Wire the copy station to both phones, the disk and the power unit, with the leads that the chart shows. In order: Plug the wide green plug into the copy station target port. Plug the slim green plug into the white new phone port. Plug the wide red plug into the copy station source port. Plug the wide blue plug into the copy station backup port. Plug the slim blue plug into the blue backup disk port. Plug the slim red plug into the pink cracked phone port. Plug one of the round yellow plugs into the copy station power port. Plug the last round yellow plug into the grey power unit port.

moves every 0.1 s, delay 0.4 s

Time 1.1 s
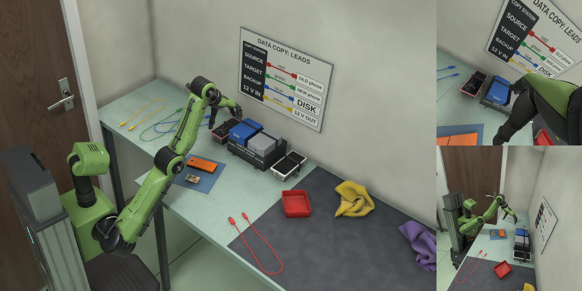C540 R510767603500600500578500563096t515488623i521606624m504606625r487607622e464777556

hold
Rm500498500
Ri498500500m500481499r500489501
Ri496500500m500456485r500458494
Ri495500500m502444462r502436467
Rm502457456r503447447
Ri498500500m502481467r502475456
Rr501496477
Rm500499493r500499493
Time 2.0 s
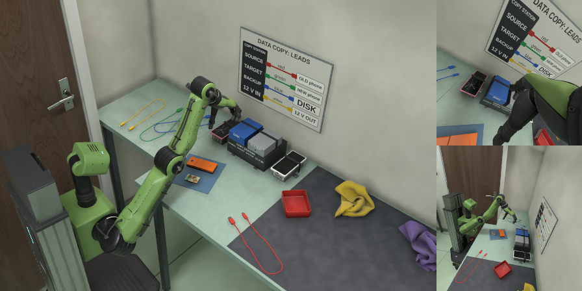C540 R510767603500600500578500563081t515488623i518606624m504563611r488565615e464777556

Rm500500496r500500495
R500498500e500499500
R500495500e500495500
R500489500e500490500
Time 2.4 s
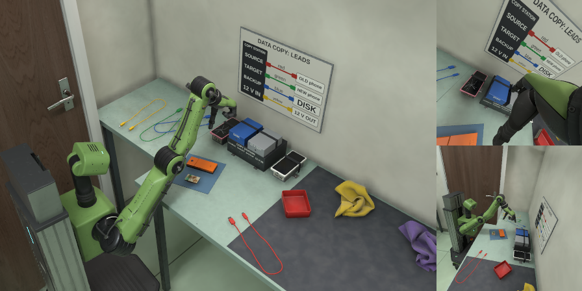C540 R510767603500600500578500563072t515488623i516605624m506544577r490539570e464777556

R500484500e500484500
R500479500e498477498
R500475500e491466493
R500473500e488463491
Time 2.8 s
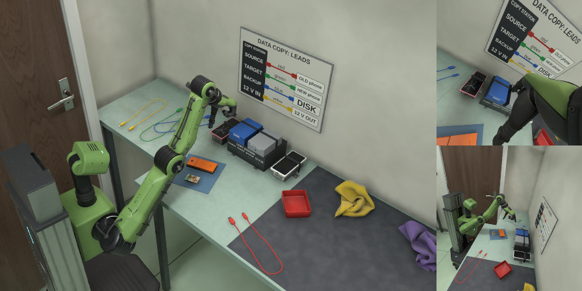C540 R510765603500600500578500563072t515488623i516605624m506544575r490540566e464775556

R499473500e493468494
R500475501e497473498
R501475501e497473498
R500475501e499475499
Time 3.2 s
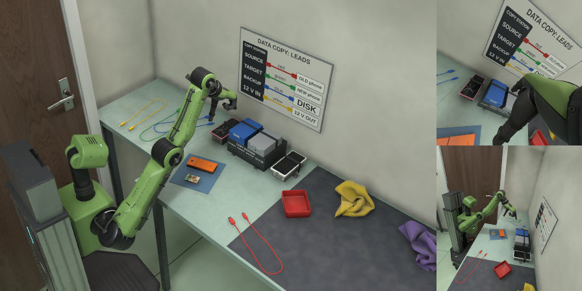C540 R510755602500600500578500563072t515488623i516605624m506544575r490540566e461762553

R500476500e501478501
R501477501e502479501
R501477500e501478501
R500476500e501478501
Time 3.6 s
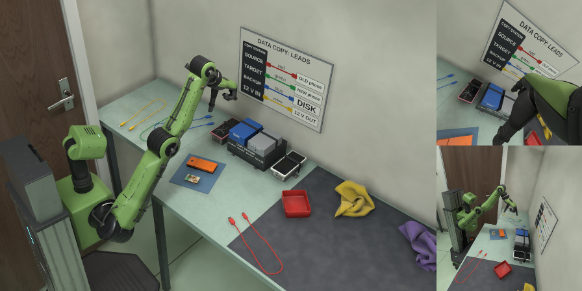C540 R510744602500600500578500563072t515488623i516605624m506544575r490540566e460751552

R500475500e498475499
R500476501e499476500
R500476500e500476500
R500476500e501478501
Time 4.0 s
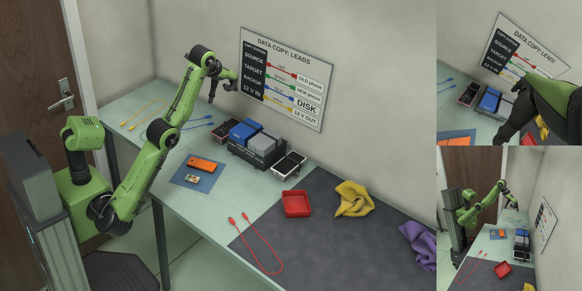C540 R510735602500600500578500563072t515488623i516605624m506544575r490540566e460742553

R500476500e500476500
R500475500e498475499
R500475500e499475499
R500478500e505483504
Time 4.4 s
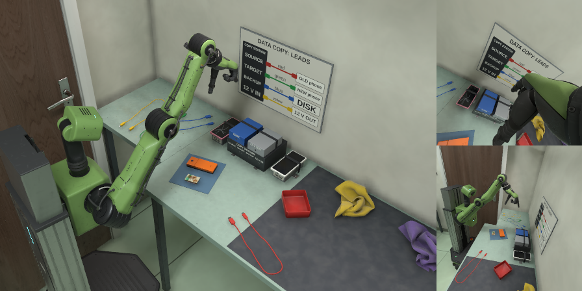C540 R510725602500600500578500563072t515488623i516605624m506544575r490540566e460732553

R500483501e513495511
R501489501e512499510
R500494501e506499505
hold
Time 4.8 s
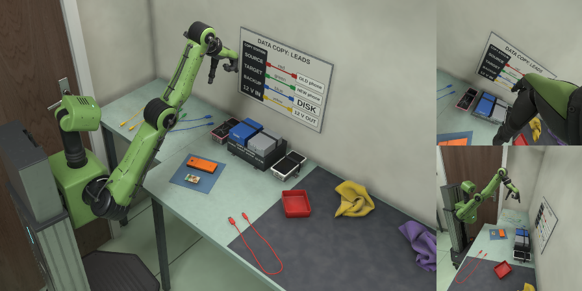C540 R510715602501600500578500563072t515488623i516605624m506544575r490540566e461723553

hold
hold
hold
R513508494501504503500t500505501i499496501
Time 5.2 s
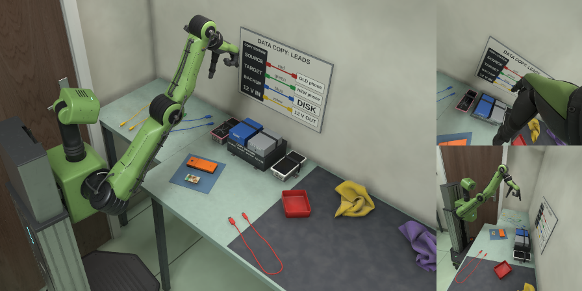C540 R510712603500600500578500563072t515488623i516605624m506544575r490540566e464722556

R526517487503509507500t500512501i499489501
R540527480504513510500i500489501
R546532476505516511500t500511499i500487496
R547536473505518512500t500511494i500487489
R545538470504518512500t500513486i501486483
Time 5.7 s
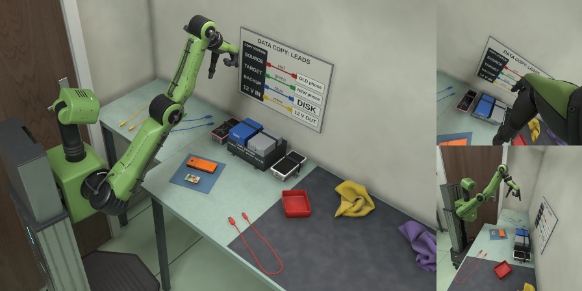C540 R513714601497600501580501560068t515490624i515603625m506544575r490540566e467724555

R543539468504519512500t500512484i501489486
R541540467504519511500t501510488i502490493
R538542464503520511500t501512494i501490498
R535542462502520511500t501510498i501489500
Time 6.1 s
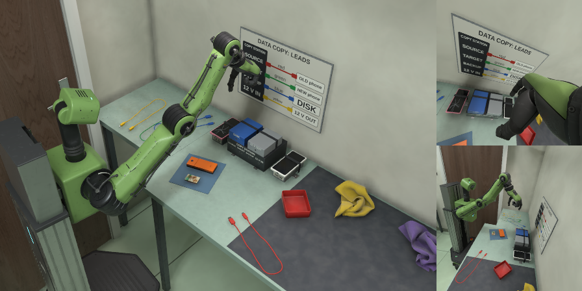C540 R531727592482598510591512541042t515506621i515584618m506544575r490540566e478732548

R533542460502520511500t501511499i500495500
R530542459502520510500t501506500
R527542457501520509500t500501498i501495497m500500498r500501498
R524542456500521509500t500496500i500498500m500499500r500501500
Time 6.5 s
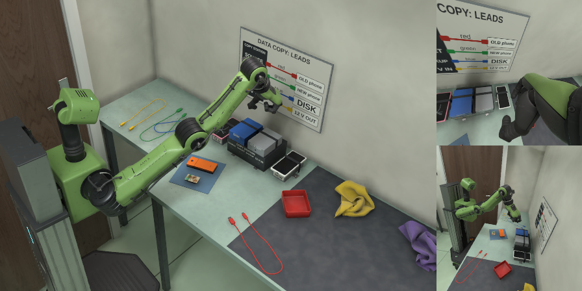C540 R547744578471593522595526515021t516521607i517570608m506544575r490540566e488741540

R522541455500521509500t501500500
R520541453500521508500t500501500i500500501m500500501r500500501
R517541452499520507500t501510497i502490496m500501498r500500498
R515542451498521507500t500502500i500499500m500501500r500499500
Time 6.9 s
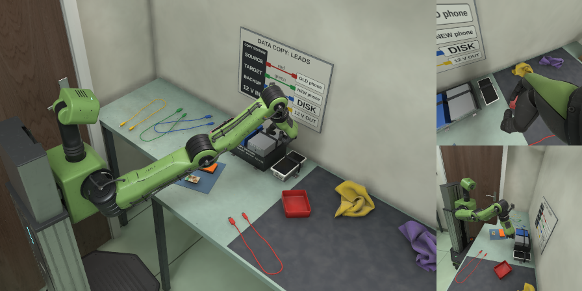C540 R560761561465588533591540489011t517528606i518565607m506544574r490540565e496751531

R512541452498521507500t500504499i500496499m500500499r500500499
R510541451497521507500t500497502i499505502m500500501r500500501
R507541450496520506500m500500501
R506541450496521505500
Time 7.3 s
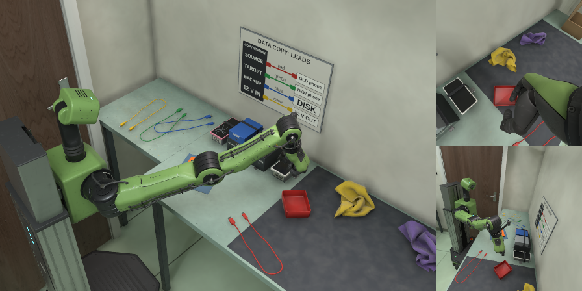C540 R568778542467584543578550463006t518531605i519560606m506544573r490541565e500761521

R504539450496521505500
R501536452496520505500
R499532456495517504500
R498526464495514503500
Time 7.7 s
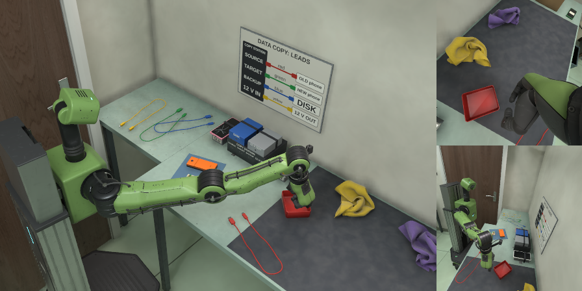C540 R572795521472583549558555440009t518530606i518564607m506544574r490540566e502770511

R499514479497508501500
R499504492499503500500
R499500500
hold
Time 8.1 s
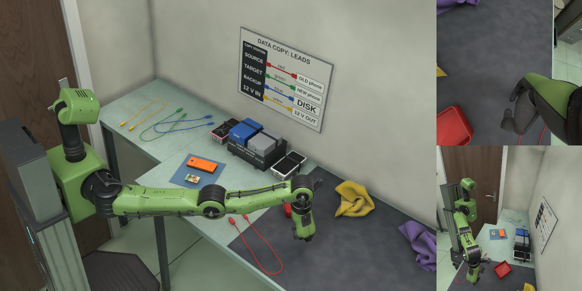C540 R573810502481584550536554424009t518529607i518564608m506544574r490541566e502777502

R500500501
R500497501
R500491501e500492500
R499484500e500484500
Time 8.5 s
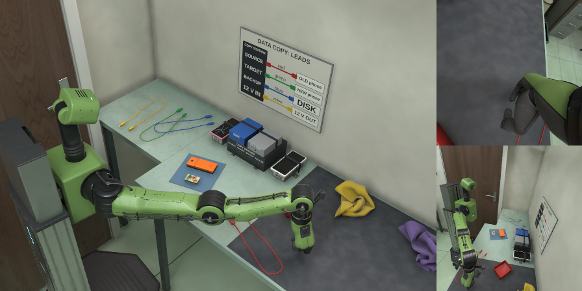C540 R573812499483585550532553421009t518529607i518564608m506544574r490541566e502777501

R500479500e500479500
R500475500e500478500
R500472500e500476500
R500473500e500476500
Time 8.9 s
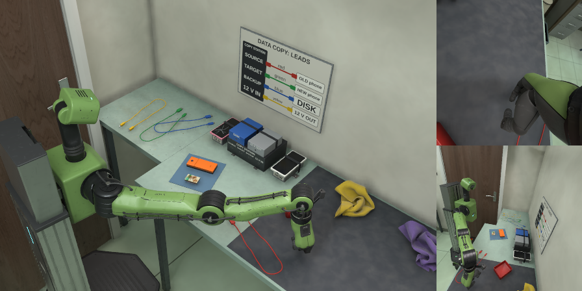C540 R573810499483585550532553422009t518529607i518564608m506544574r490541566e502774501

R500476500e500477500
R500476500e500477500
R500476500e500477500
R501475500e500476500
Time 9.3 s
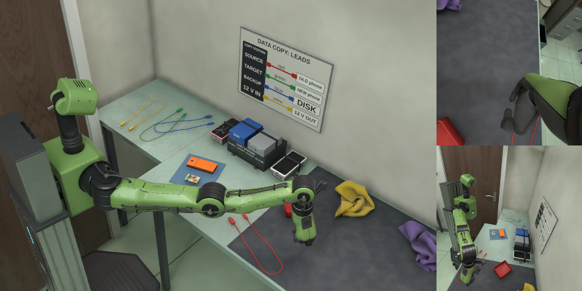C540 R573799499483585550532553422009t518529607i518564608m506544574r490541566e502765501

R501476500e500476500
R500476500e500476500
R500476501e500477500
R500476501e500477500
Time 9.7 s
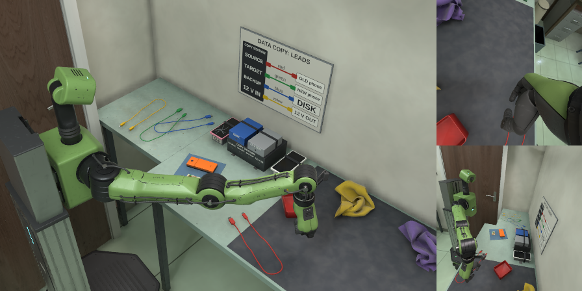C540 R573789499483585550532553422009t518529607i518564608m506544574r490541566e502755501

R500476500e500477500
R500477500e500477500
R500478500e500477500
R500481500e500478500
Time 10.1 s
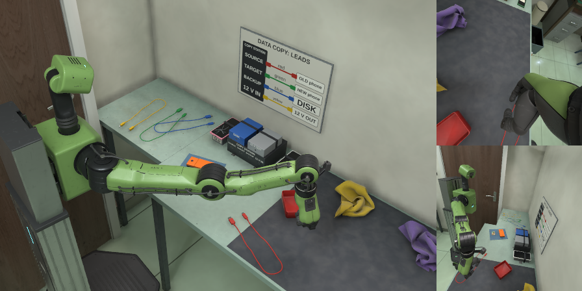C540 R573779499483585550532553422009t518529607i518564608m506544574r490541566e502745501

R500487500e500483500
R500493500e500490500
hold
hold
